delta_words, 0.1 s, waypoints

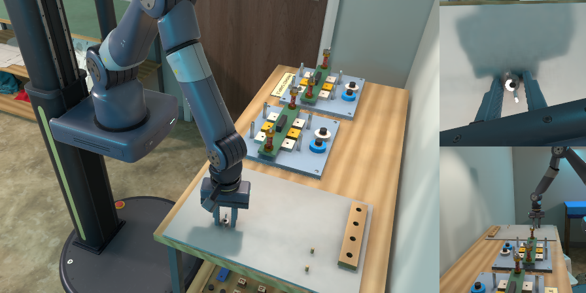R 18 729 631, 1 100 0, -99 0 14, 30. Base. Camera 1531, 0 62 79, 100 -1 0

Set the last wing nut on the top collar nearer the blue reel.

R right 1 up 1 tipaway 0 close 30 B500500500
